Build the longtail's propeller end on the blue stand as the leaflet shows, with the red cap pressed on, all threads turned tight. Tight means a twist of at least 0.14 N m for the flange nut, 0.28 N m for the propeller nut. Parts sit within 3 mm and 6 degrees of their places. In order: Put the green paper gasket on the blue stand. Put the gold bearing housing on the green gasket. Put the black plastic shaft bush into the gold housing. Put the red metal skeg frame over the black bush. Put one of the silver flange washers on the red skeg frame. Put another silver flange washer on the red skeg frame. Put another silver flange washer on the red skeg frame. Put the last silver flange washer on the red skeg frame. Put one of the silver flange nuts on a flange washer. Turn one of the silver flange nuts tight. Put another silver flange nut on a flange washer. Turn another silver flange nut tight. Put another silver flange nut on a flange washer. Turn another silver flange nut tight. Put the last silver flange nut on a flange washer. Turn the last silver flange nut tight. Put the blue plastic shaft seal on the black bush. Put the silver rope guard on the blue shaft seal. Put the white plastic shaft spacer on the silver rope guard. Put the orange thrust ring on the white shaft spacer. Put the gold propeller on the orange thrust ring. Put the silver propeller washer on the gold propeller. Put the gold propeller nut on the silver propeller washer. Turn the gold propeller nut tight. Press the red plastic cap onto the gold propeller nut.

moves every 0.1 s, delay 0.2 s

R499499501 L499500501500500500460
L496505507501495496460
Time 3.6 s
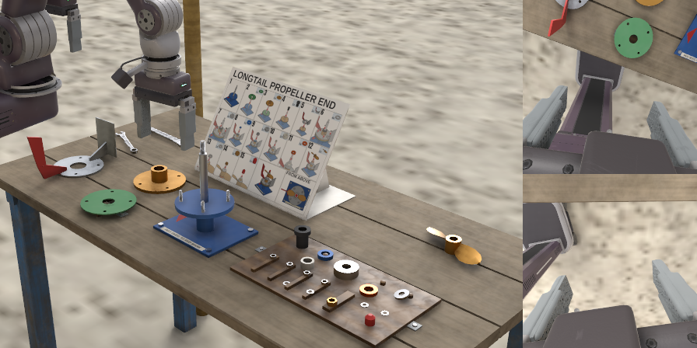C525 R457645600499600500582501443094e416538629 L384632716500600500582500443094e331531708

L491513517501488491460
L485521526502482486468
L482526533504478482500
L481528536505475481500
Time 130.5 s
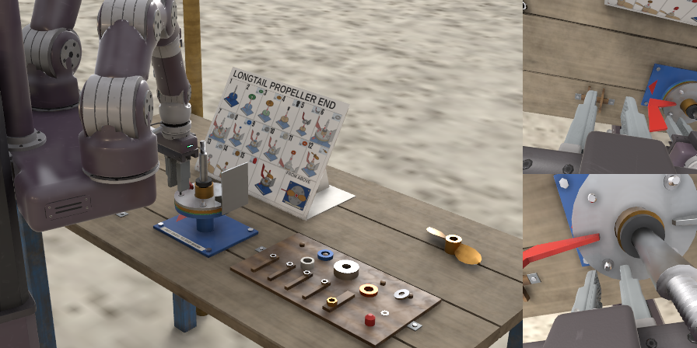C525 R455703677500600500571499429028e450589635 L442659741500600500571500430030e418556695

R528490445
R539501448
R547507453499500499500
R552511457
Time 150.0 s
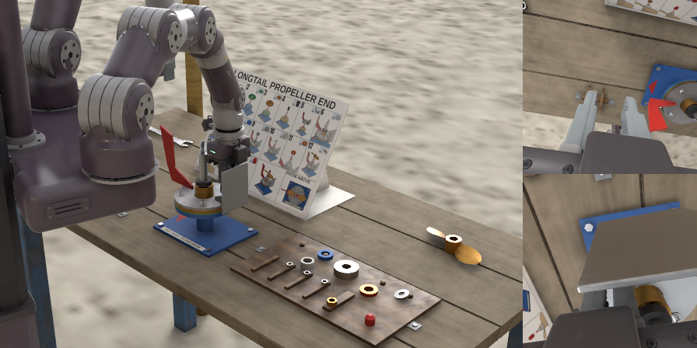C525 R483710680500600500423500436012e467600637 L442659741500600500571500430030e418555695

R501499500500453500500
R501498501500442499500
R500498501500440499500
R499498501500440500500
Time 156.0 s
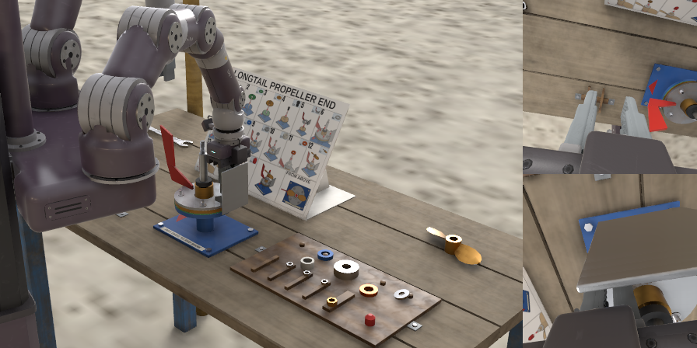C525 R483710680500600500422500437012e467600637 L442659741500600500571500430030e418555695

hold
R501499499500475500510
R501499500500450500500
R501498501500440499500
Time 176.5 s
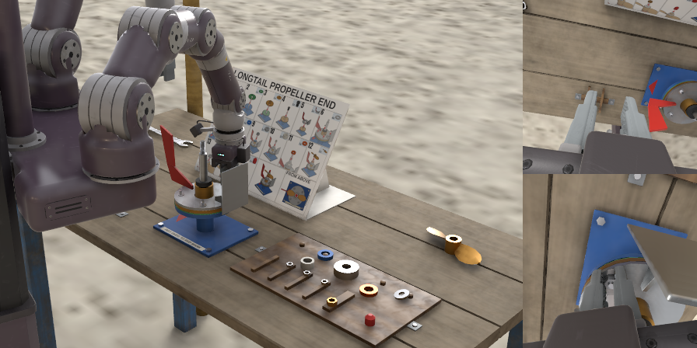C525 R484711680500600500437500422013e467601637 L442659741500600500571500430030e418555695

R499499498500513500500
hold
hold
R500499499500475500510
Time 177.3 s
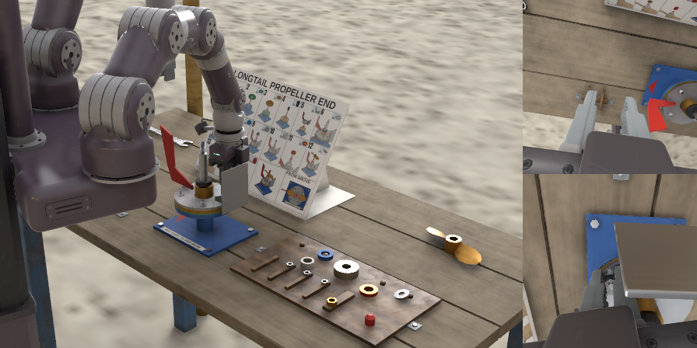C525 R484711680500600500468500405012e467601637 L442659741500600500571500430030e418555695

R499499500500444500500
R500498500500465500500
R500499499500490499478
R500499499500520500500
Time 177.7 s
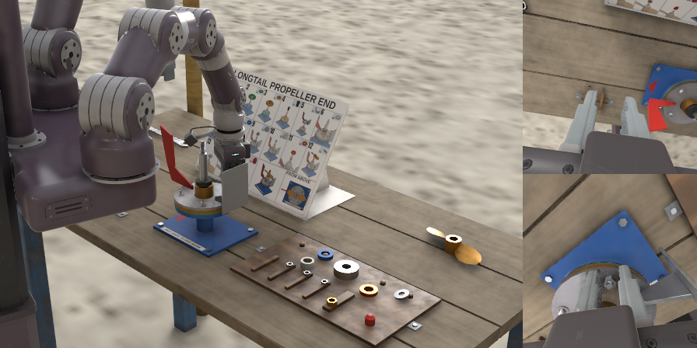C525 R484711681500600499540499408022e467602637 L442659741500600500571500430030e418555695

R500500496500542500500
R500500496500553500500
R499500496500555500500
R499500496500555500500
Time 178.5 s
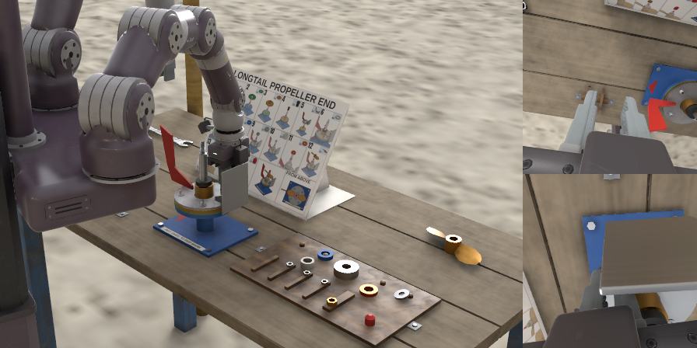C525 R484711680500600499432500427014e467601637 L442659741500600500571500430030e418555695

hold
R499500498500500500510
R499500498500500500508
hold
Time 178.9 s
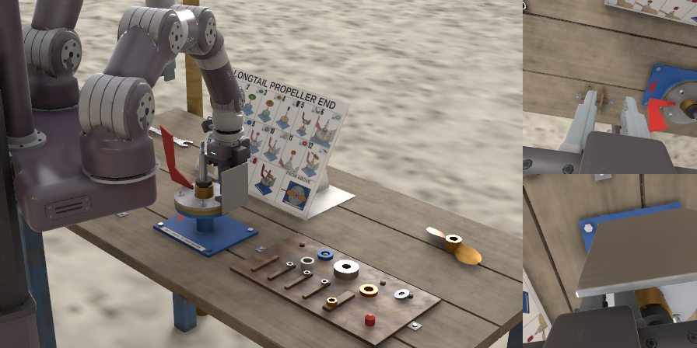C525 R483711680500600499430499428024e467601637 L442659741500600500571500430030e418555695

hold
R501498500500488500500
R501498500500468500500
R501499500500453500500
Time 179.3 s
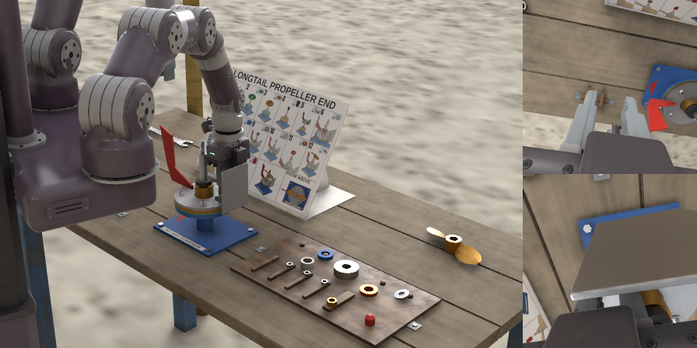C525 R484711680500600499440499420022e467601637 L442659741500600500571500430030e418555695

R500499500500448500500e500505498 Le500501502
R500499501500448500500
R500499501501448500500
R500499501501448500500
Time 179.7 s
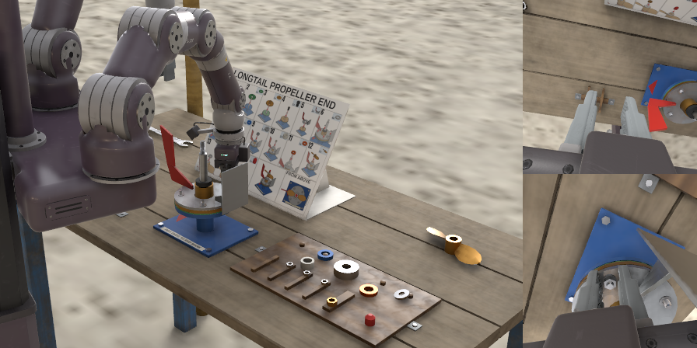C525 R484711681500600499511499401022e467602637 L442659741500600500571500430030e418555695

R499499501500448500500
R499499501500459500500
R499499500500480500500
R499499499500495500478
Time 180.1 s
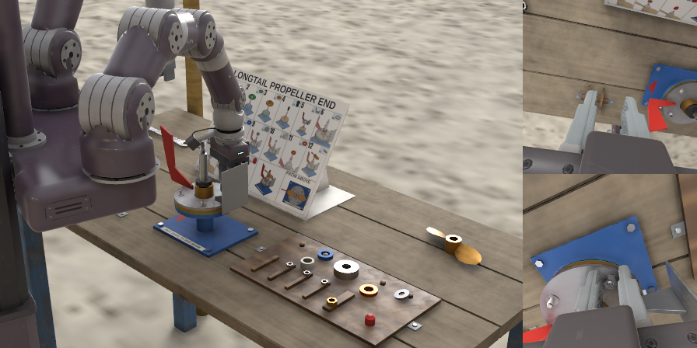C525 R484711682500600499569500428022e467602637 L442659741500600500571500430030e418555695

hold
R500499498
hold
R500499498500507500500
R500499497500520500500
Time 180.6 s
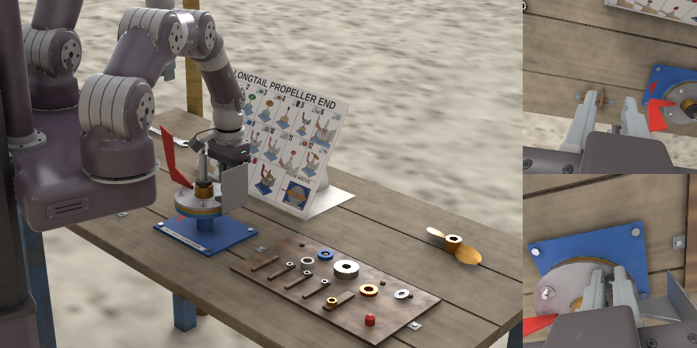C525 R484711682500600499570499429012e467602637 L442659741500600500571500430030e418555695

R500499497500530500500
R500499497500533500500
R500499496500533500500
R500499496500533500500
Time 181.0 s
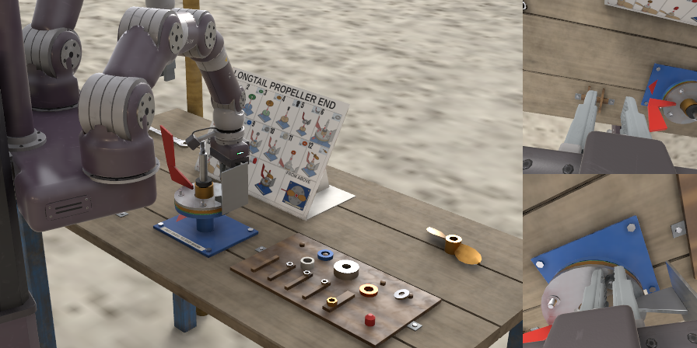C525 R484711681500600499544499410012e467602637 L442659741500600500571500430030e418555695

R500499497500526500500
R500499497500513500500
hold
R500499498
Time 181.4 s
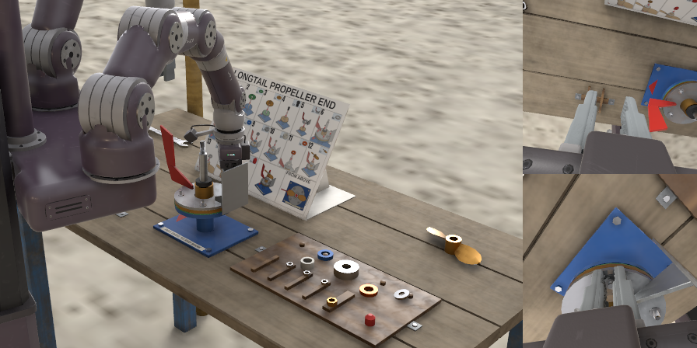C525 R484711681500600499506499400012e467602637 L442659741500600500571500430030e418555695

R500499498500501500500
hold
R500499498500509500500
R499499497500523500500
R499499497500534500500
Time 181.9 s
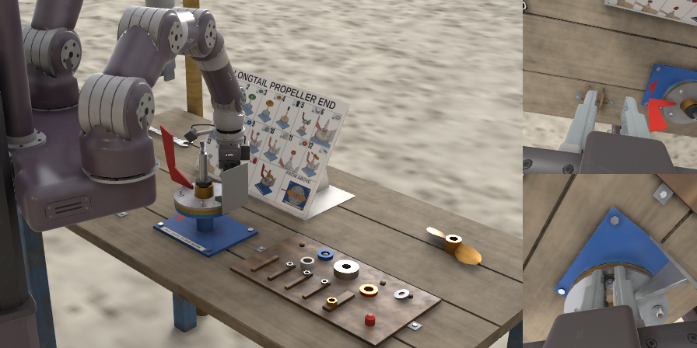C525 R484711681500600500504500400012e467602637 L442659741500600500571500430030e418555695

R499499497500538500500
R499499497500530500500
R499499497500515500500
hold
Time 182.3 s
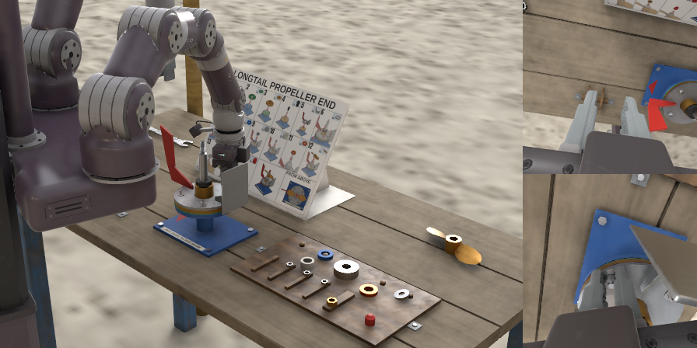C525 R484711680500600500458500409014e467601637 L442659741500600500571500430030e418555695

hold
R500499498500500500510
hold
hold
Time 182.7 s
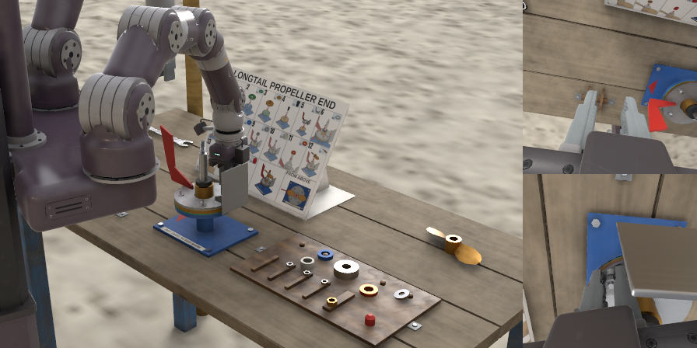C525 R484711680500600500451500413015e467601637 L442659741500600500571500430030e418555695

hold
hold
hold
R499486499
R499471498500499500500
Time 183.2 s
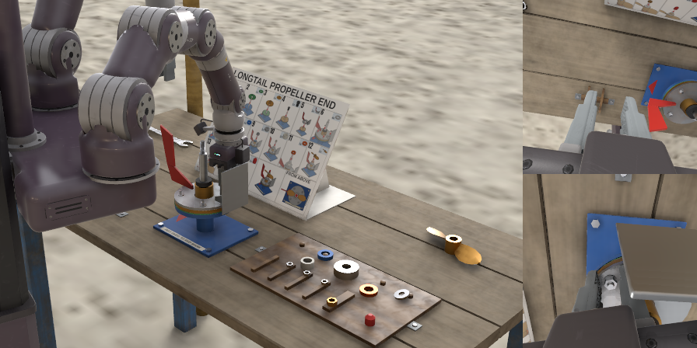C525 R484711680500600499451500413024e467601637 L442659741500600500571500430030e418555695

R499457498500496500500
R500449498500492500500
R501442497499486500500
R503439493499481500500
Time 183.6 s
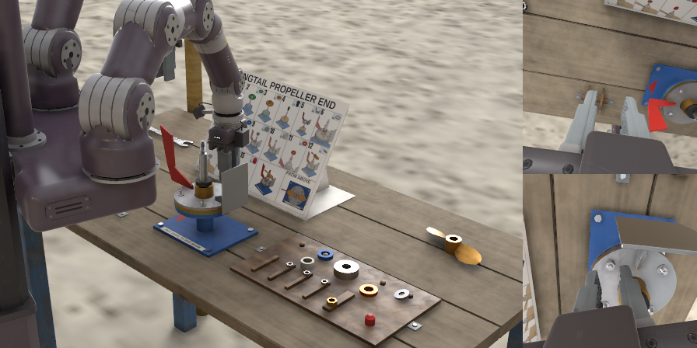C525 R484695680500600500457500410024e466588633 L442659741500600500571500430030e418555695

R513447479500479500500
R523459463500478500500
R531476452499478500500
R534492447499478500500
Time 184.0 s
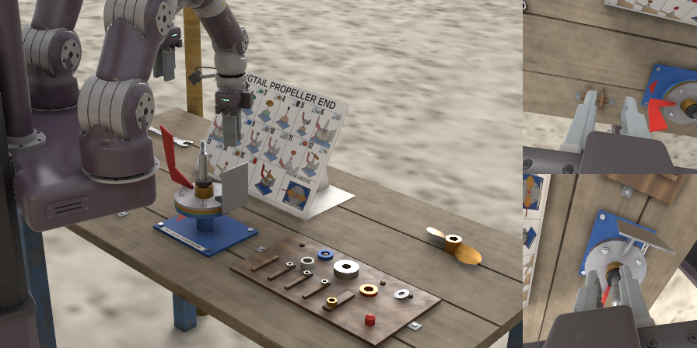C525 R491672670501600501488501401024e466571622 L442659741500600500571500430030e418555695

R534510448499478500500
R532525452499478500500
R528538458499478499500
R523548464499478499500
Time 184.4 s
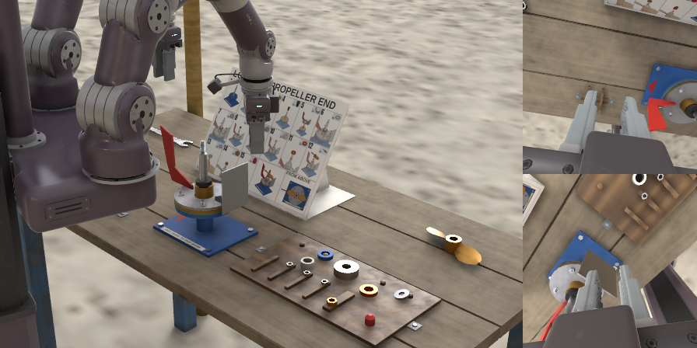C525 R504678649499600500520501402024e474568613 L442659741500600500571500430030e418555696

R519554470499478499500
R516558474500478499500
R513560478500478499500
R511560481500478499500
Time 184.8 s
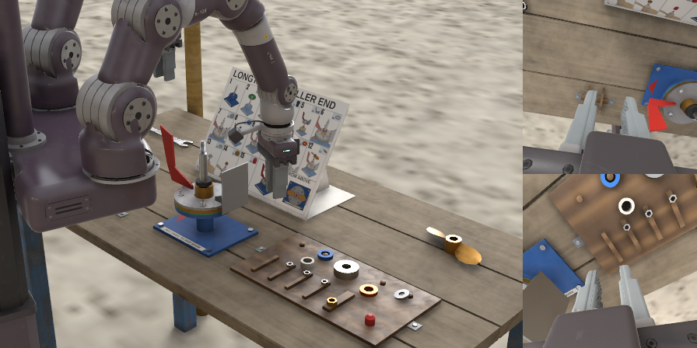C525 R511698639499600500547500412024e485581613 L442659741500600500571500430030e418555695

R509554484500481499500
R507544488500484499500
R504526493501490499500
R501509496
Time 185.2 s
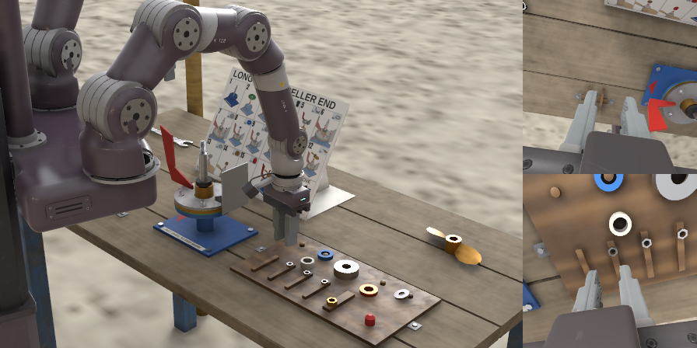C525 R515721633499600499569500428024e493600614 L442659741500600500571500430030e418555695

hold
R499499499500500499500
hold
R500500499
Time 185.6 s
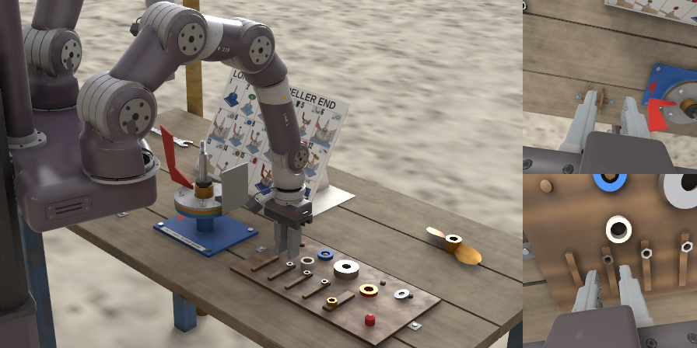C525 R515723632500600500572500430024e494601614 L442659741500600500571500430030e418555695

hold
hold
R500509499
R500518499500501500500
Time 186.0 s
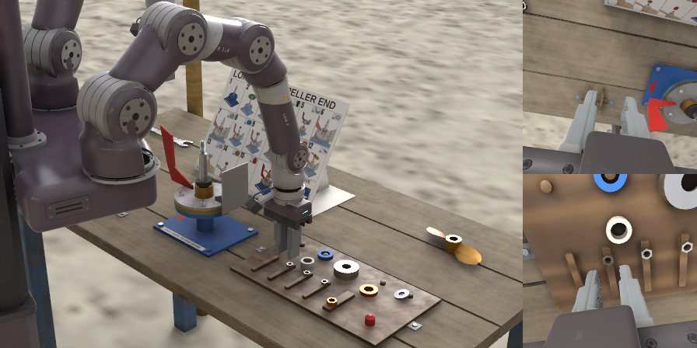C525 R515723632500600500572500430024e494602614 L442659741500600500571500430030e418555695

R499520499
R499516499
R499509499
hold
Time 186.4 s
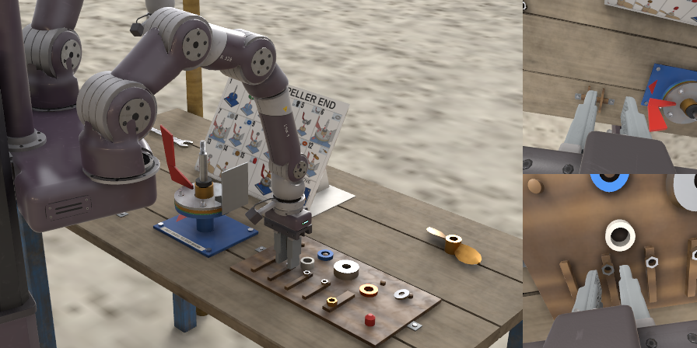C525 R515731632500600500571500430024e495609615 L442659741500600500571500430030e418555695

R500499499
hold
R500499499500500500476
hold
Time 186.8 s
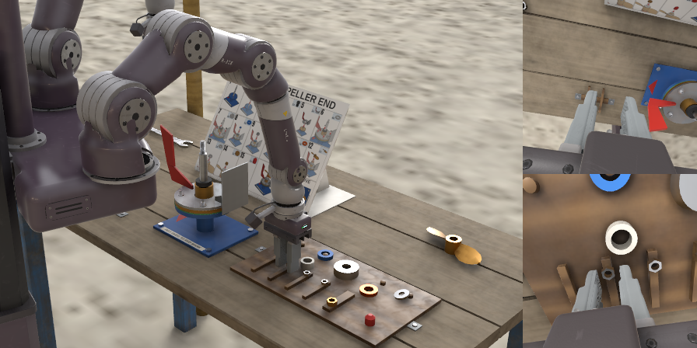C525 R515732632500600500571500430024e495610615 L442659741500600500571500430030e418555695

hold
hold
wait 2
R498487498
R495475495500498500500
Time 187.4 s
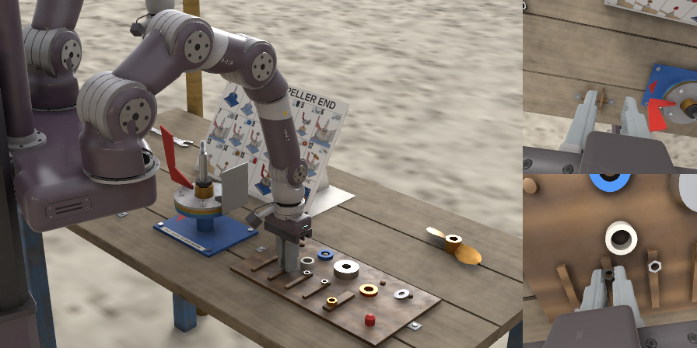C525 R515731632500600500571500430012e495610615 L442659741500600500571500430030e418555695

R485467484500488500500
R473464472500478500500
R466463467500474500500
R462465468499473500500
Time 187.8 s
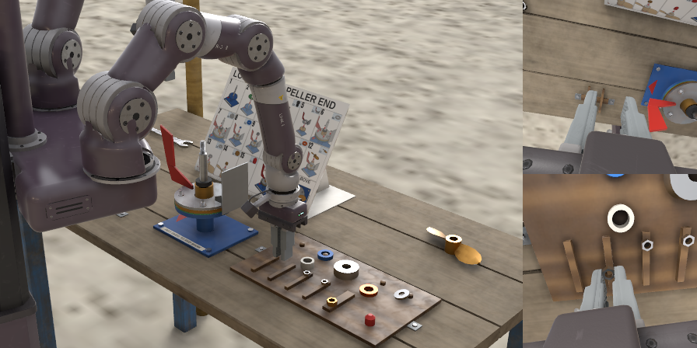C525 R509719627501600500582500442012e491595611 L442659741500600500571500430030e418555695

R456469478499472501500
R450474491499472501500
R447482507499472501500
R447490521499472501500
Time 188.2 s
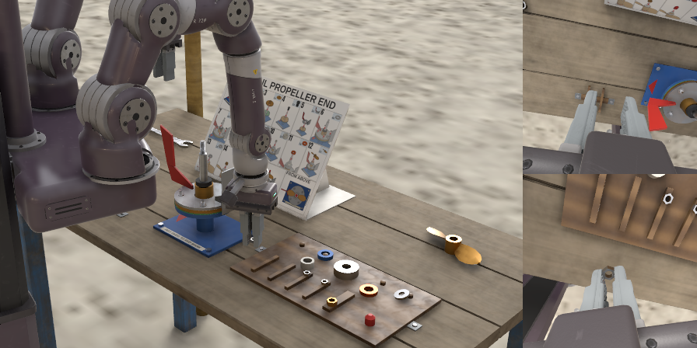C525 R489705618501600500599499483012e481580608 L442659741500600500571500430030e418555696

R450495533500472501500
R456498541500472500500
R467499548500472500500e468506520 Le500500501
R479499554501472501500
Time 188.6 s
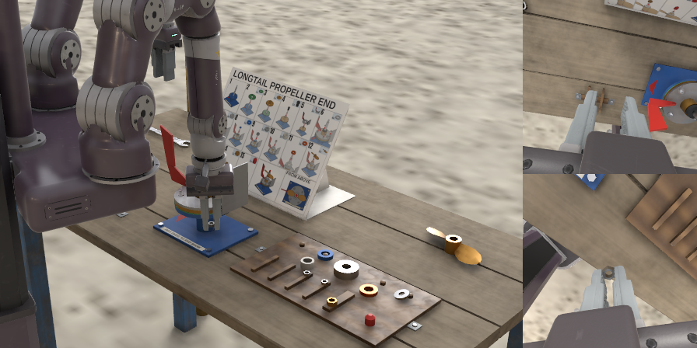C525 R472703630501600499598499519012e465577617 L442659741500600500571500430030e418555696

R491499557501472502500
R502499558501472501500
R508499551501475500500
R510499541501480500500
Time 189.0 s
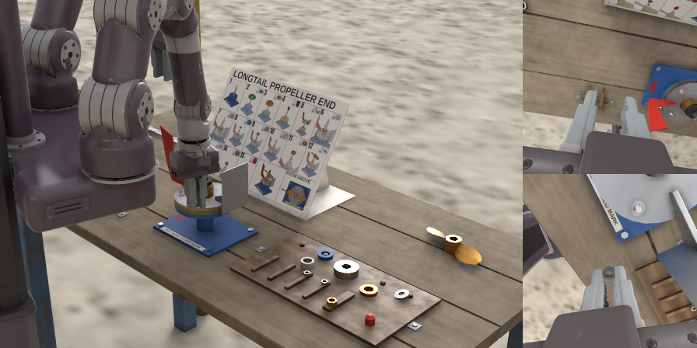C525 R467703654500600499583501556012e459582626 L442659741500600500571500430030e418555696

R507499524501488500500
hold
hold
hold
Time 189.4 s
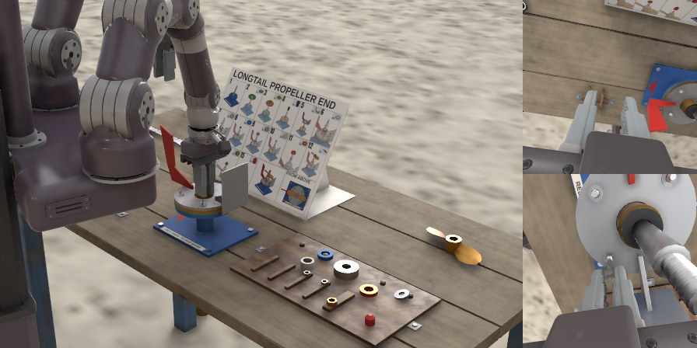C525 R470703666500600500570500571012e460586630 L442659741500600500571500430030e418555695

R499508499
R500516499
R500515499
R500508499
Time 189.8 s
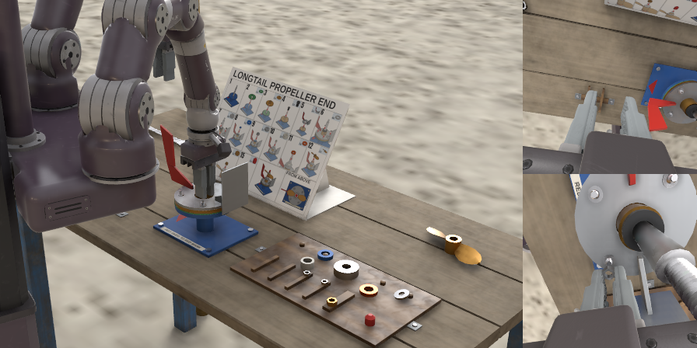C525 R470708665500600499570501571012e460589631 L442659741500600500571500430030e418555696

R499504499
R499504498
hold
hold
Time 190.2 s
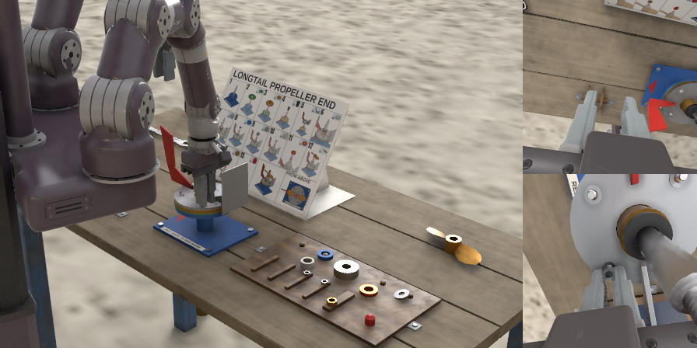C525 R470710665500600500570500571012e460592632 L442659741500600500571500430030e418555695

R498500498500524500500
R497500497500549500500
R496500497500559500500
R495500498500560500500
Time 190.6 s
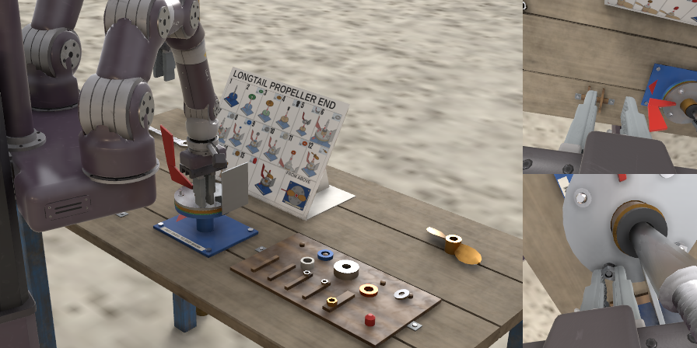C525 R469710665500600500595500533012e460591632 L442659741500600500571500430030e418555696

R495500499500560501500
R496500500500560501500
R496500501500560501500
R497500501500556501500
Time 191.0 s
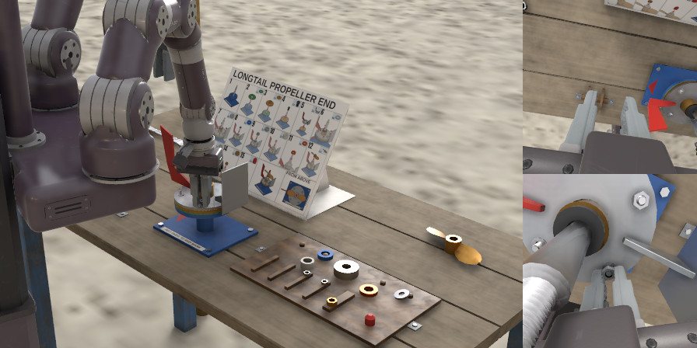C525 R468710665501600499585499448012e459591632 L442659741500600500571500430030e418555696

R498500501500535501500
R499500499500509500510
R501499498500478500500
R502499496500453500500
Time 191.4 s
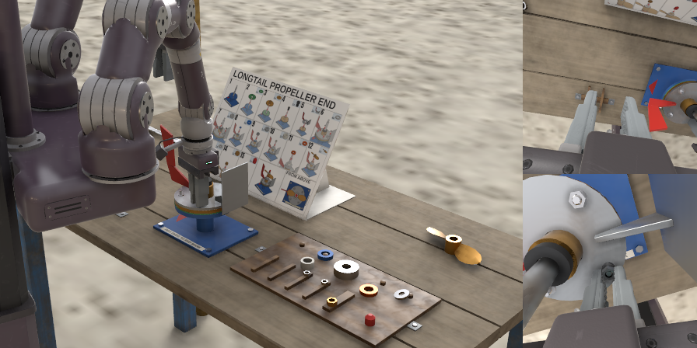C525 R467710666501600499561499421022e458592633 L442659741500600500571500430030e418555696

R503498496501441500500
R504498497501439500500
R504499499500439500500
R504500499500440500500
